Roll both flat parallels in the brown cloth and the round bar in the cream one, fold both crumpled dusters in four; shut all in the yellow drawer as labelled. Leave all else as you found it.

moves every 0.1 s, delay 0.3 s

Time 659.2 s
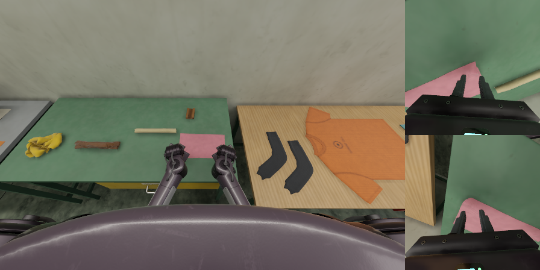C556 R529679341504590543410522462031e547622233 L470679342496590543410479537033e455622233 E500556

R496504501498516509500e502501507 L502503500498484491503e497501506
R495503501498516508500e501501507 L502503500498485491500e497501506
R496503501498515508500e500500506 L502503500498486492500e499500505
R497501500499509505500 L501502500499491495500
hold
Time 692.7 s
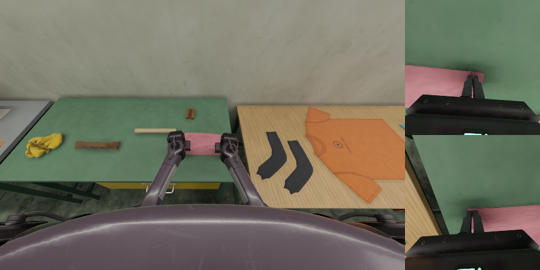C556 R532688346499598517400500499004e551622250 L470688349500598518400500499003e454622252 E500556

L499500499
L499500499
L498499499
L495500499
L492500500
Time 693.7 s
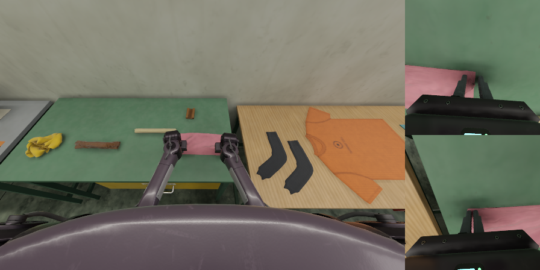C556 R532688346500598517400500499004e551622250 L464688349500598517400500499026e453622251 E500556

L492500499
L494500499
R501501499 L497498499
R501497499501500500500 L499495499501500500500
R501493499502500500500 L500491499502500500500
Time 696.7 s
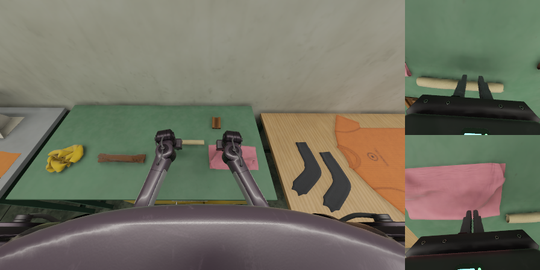C556 R533676345500597526400500499004e557623245 L461676347500597526400500499026e449623243 E500556

hold
hold
hold
hold
hold
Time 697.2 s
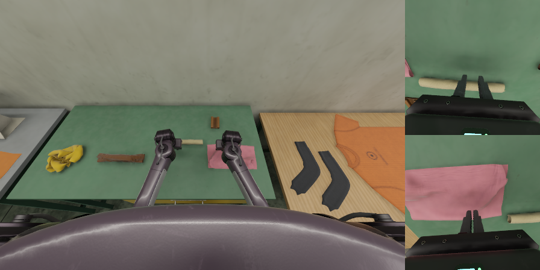C556 R533676346500597525400500499004e556623245 L460676347500597526400500499026e450623244 E500556

R491500497497500500506 L489491489503500500504
R481501495493500500513 L476483480505500500507
R477501494492500500500 L471480476506500500500
R476501494492500500515 L472481476506500500511
R477501494491500500500 L474481476505500500500
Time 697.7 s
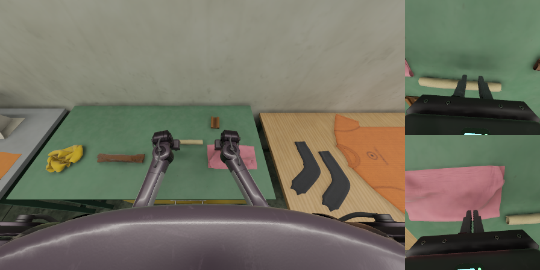C556 R527676345499598519400500499015e555623248 L453671341500595531400500499026e448623237 E500556

R480501495492500500500 L476482478505500500500
R489501497495500500500 L485489486
R497500498 Le495499495
hold
R499499499500500500507 L499500499500500500503e489501499
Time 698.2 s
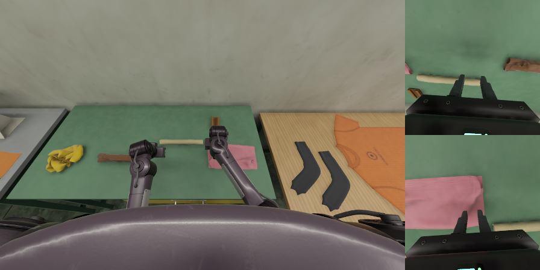C556 R518677343500600507400500500023e551621257 L442663332500592538400500499037e455621222 E500556

R492500497498500500500 L492493491502500500500
R484500495494500500500 L481485482505500500500
R487499496495500500500 L484487484
L494495492
hold
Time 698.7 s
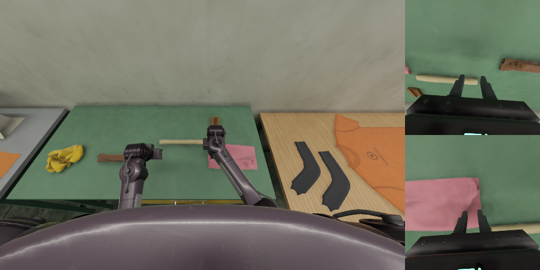C556 R514678342500600502400500499030e549620259 L438660328500591541400500499037e456619216 E500556

hold
R500500499
hold
hold
hold
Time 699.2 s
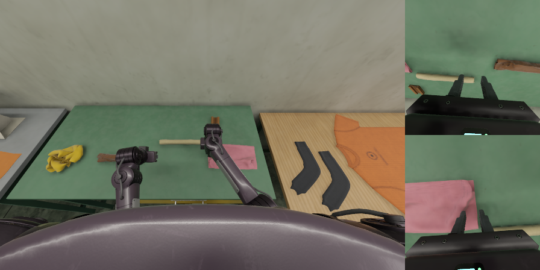C556 R513678342500600500400500499030e548620260 L436659326500591542400500499040e459618216 E500556

hold
hold
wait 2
R500499500
hold
hold
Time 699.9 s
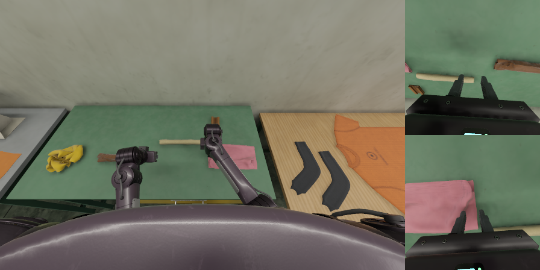C556 R513678342500600500400500499030e548620260 L436659326500591542400500499040e459618216 E500556

R501500499
hold
R502503499
R504512500500499499500
R505518501500499498500
R504517501500500498500
R503514500
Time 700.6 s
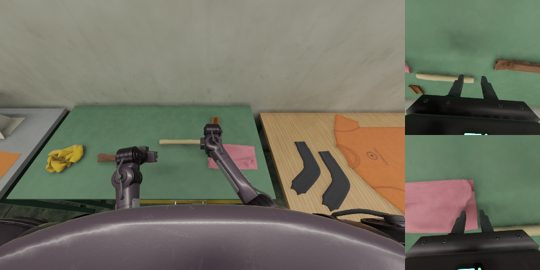C556 R513681342501600500400501499030e548620260 L436659326500591542400500499040e459618216 E500556

R502512500
R501509499
R500506499
R500504499
R501504499500500499500
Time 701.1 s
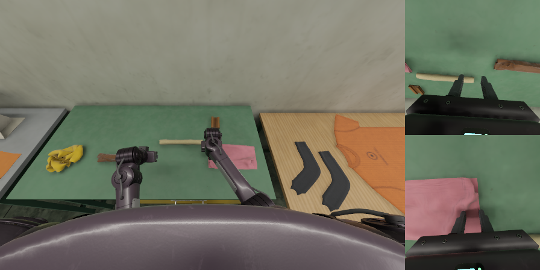C556 R515688343503600500400503499030e546619261 L436659326500591542400500499040e459618216 E500556

R501504499500500499496
hold
R501504499499500500496
hold
hold
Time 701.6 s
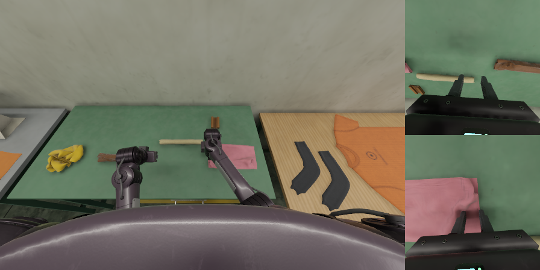C556 R514689344503600501400503499030e546619262 L436659327500591542400500499040e459619217 E500556

hold
R502504498500500499496
hold
R503504498
hold
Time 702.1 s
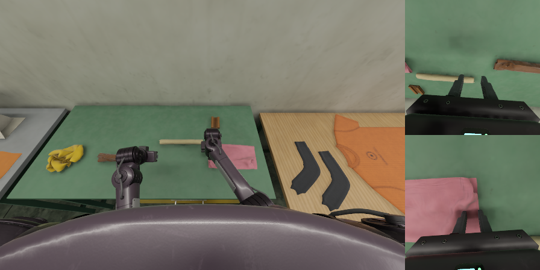C556 R514689344502600500400502498022e545619262 L436659327500591542400500499040e459619217 E500556

R503504498500501499496
R504504498
R505504498499500500496
hold
R506504498500500499495
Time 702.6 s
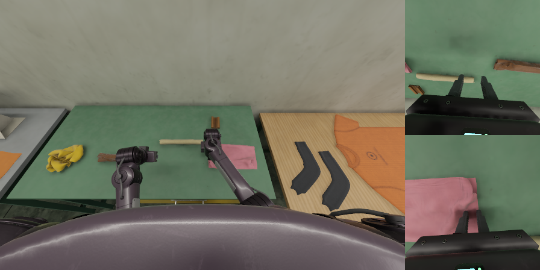C556 R514689343503600501400503499015e546619262 L437659327500591542400500499040e459619216 E500556

R507504498
R507504498499501499497
R507504498
R506504498499500499497
R507504498
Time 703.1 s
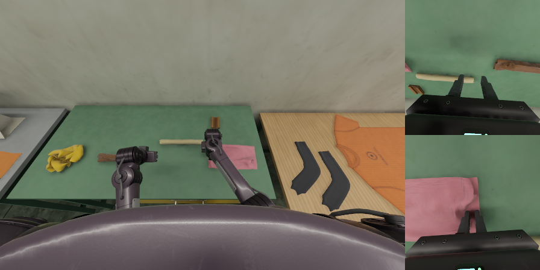C556 R515689344503600500400503498008e546619262 L437659327500591542400500499040e459619216 E500556

R506504498500500500497
R507504498
hold
R506504497
R506504497
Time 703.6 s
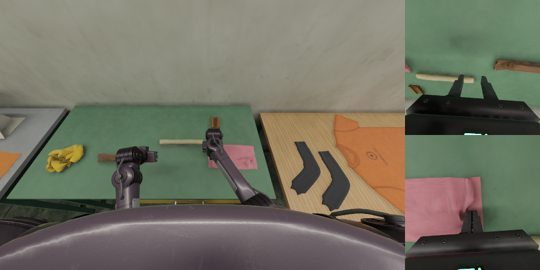C556 R517689344502600500400502498002e547619261 L437659327500591542400500499040e459619216 E500556

hold
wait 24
R503503497499500499510
R502502497
R501501498
R500499498500500500516
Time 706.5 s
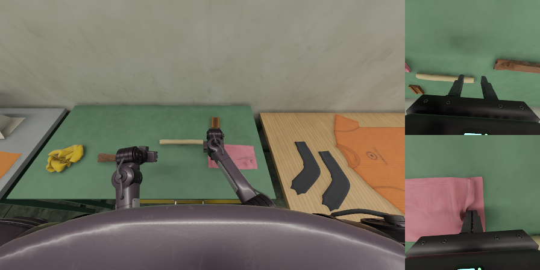C556 R517689343503600500400503498002e547619261 L437659327500591542400500499040e459619216 E500556

R499494499
R499489501500500501507
R499486503500500502500
R499488504500500503500
R499491504500499502500
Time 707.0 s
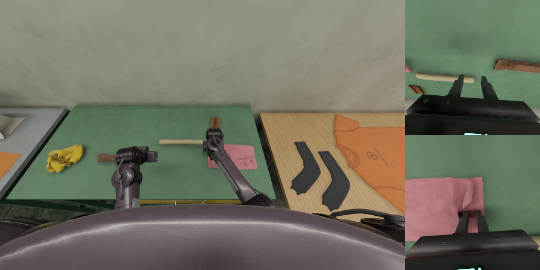C556 R517687343503600500400503498024e547619261 L436659326500591542400500499040e459618216 E500556

R500494504500497500500
R500497503500496500500
R500497503500496500500
R500497503500495500500
R500497503500494500500
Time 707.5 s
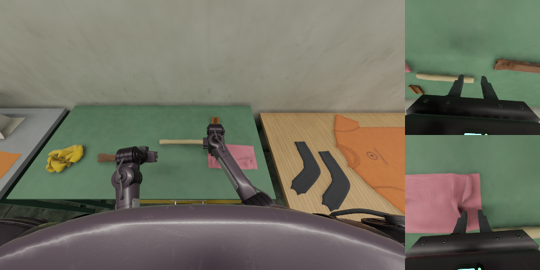C556 R516682346500600500400500495024e547619262 L436659326500591542400500499040e459618216 E500556

R500497503500494500500
R500497503500494500500
R500498503500494500500
R500498503500493500500
R501497503501492500500
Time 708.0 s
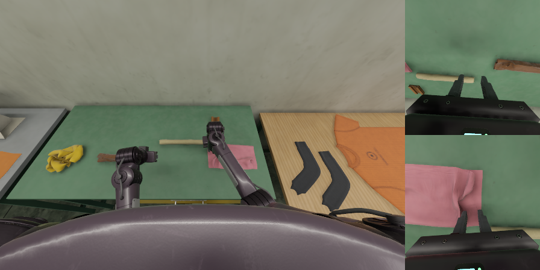C556 R516681348500600500401500484024e546618264 L436659326500591542400500499040e459618216 E500556

R501497503501492501500
R501498503500492501500
R500498503500491500500
R500498503500491500500
R500498503500491500500
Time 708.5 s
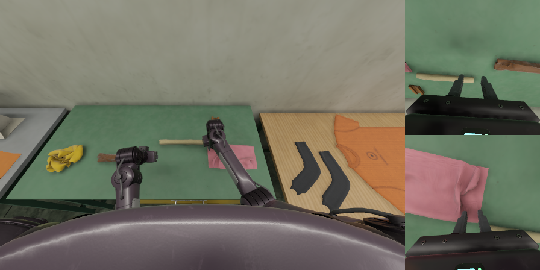C556 R516680351499600500405499469024e546617266 L436659326500591542400500499040e459618216 E500556

R500498502500490500500
R501498502500489500500
R501498502500489500500
R500498503501489500500
R500498503501488500500
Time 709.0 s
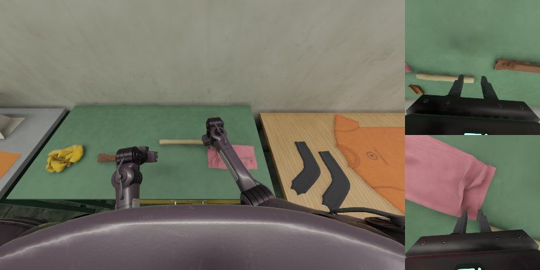C556 R515679352500600500411500454024e546617268 L436659326500591542400500499040e459618216 E500556

R500498503500487500503
R500498502500487500500
R500499502500487500500
R501499502500486500500
R501498502500486500500
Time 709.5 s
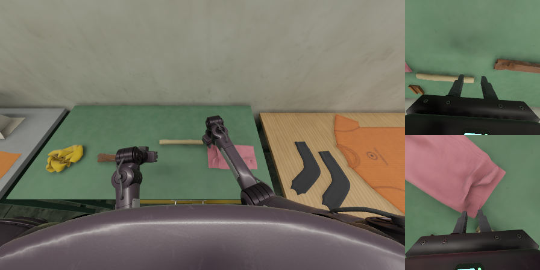C556 R515679354500600500426500432024e547616270 L436659326500591542400500499040e459618216 E500556

R501498503500486500500
R500499503500485501500
R500499502500484501500
R500499502501484500500
R501499502501484500500
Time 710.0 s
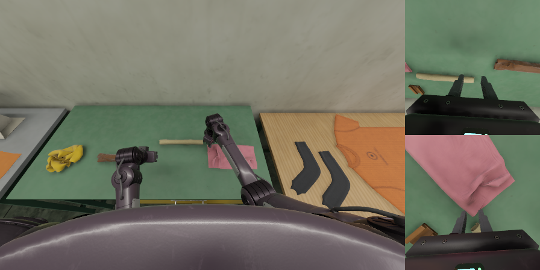C556 R515678356500600500445500416027e547615272 L436659326500591542400500499040e459618216 E500556

R501499502500483500500
R501499502500483500500
R500499502500483500500
R500499501500482500500
R501499501500483500500
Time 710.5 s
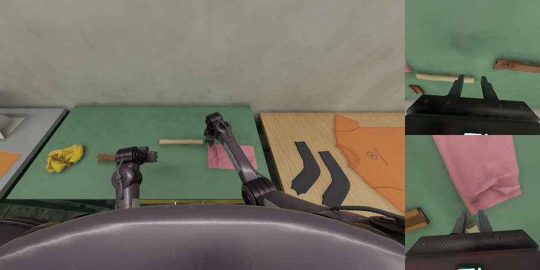C556 R515678358500600500475500403027e548614274 L436659326500591542400500499040e459618216 E500556

R501499501500489500500
hold
hold
hold
hold
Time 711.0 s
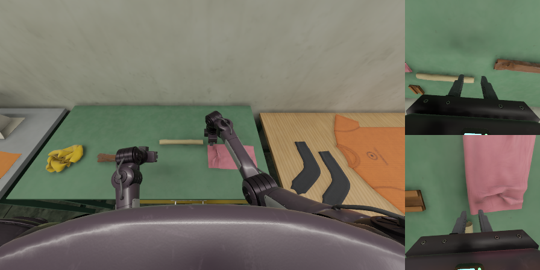C556 R515678359500600500502500400027e548613276 L436659326500591542400500499040e459618215 E500556

R496508498
R492517497
R493517497
R495514498501501501500
R498512499
R500510499
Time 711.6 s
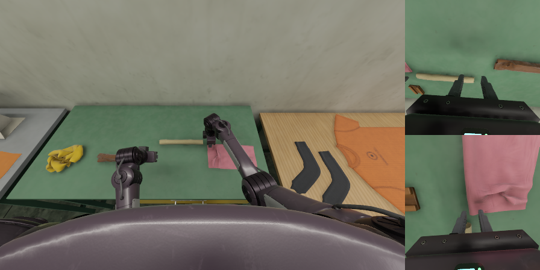C556 R513684359500600500501500400027e548612278 L436659326500591542400500499040e459618215 E500556

R501507499
R500505499
hold
R501503498500500500493
hold
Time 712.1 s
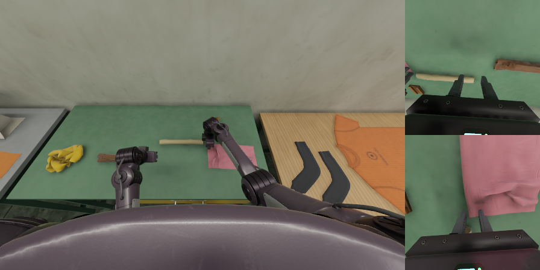C556 R512689359499600500500500400027e547611279 L436659326500591542400500499040e459618216 E500556

hold
hold
R501503500501500500494
hold
R501503500501500500495
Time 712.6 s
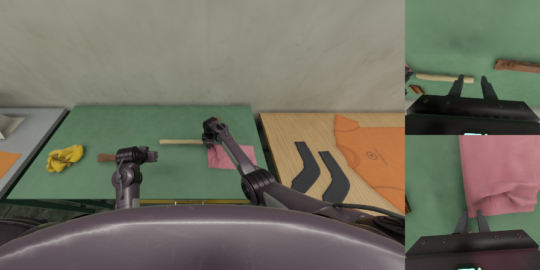C556 R512689359500600500501500400016e547611280 L436659327500591542400500499040e459619216 E500556

hold
R501503499500500500496
hold
R501503499500500500497
hold
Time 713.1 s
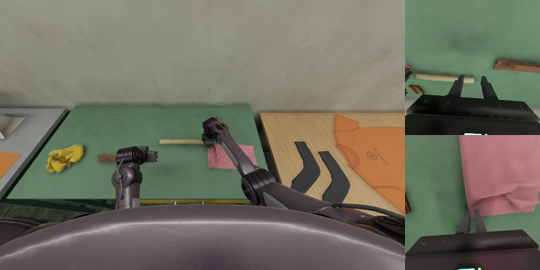C556 R512689359500600500501500400005e547611280 L436659327500591542400500499040e459619216 E500556

hold
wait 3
R501495497503500501500 L511498498504503500500e494498491
R502487496505500501500 L521497496507506500500e493494481
R502481496505500501500 L524497493508507500500e496492480
R502479496506500501500 L525497492508508499500e498492482
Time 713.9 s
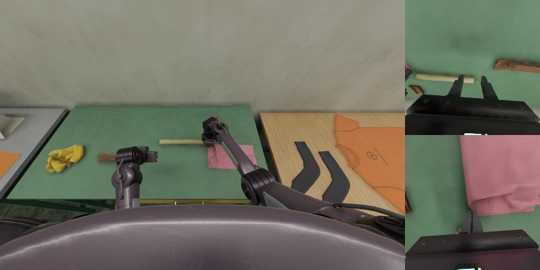C556 R512688359499600502501502400002e548612277 L438659326501590544400500501040e458618214 E500556

R502479496507500501500 L524498493508508499500e498493484
R502480496507500501500 L523498495508507499500e498492485
R502480497506499502500 L522498496508506498500
R501479497506497504500 L522499495508505498503
R501478496506497505500 L521499494508504497500
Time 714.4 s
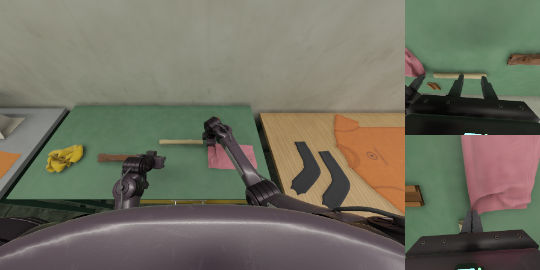C556 R512677357497599514500514401002e552617269 L451658324508582556401500515040e456613203 E500556

R501478496507497505500 L521498493509504497500
R501477496508497505500 L522498494509504497500
R501477495508497506500 L521498494508504497500
R501477496508496507500 L520498494508504497500
R501477496508496507500 L520498494509504497500
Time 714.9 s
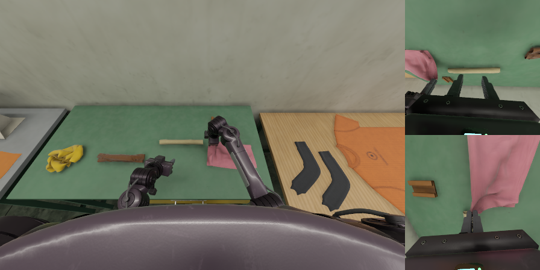C556 R513665356488596526504526404002e554621259 L463657321517571568403501524043e456608194 E500556

R501476496509496506500 L520498494508504497503
R500477496509496506500 L518498494507504498500
R501486497505498504500e496501493 L511499496505503499500
R500495498e504500502 L503499498502501499500
R500498499501499501500e506500504 L501500499
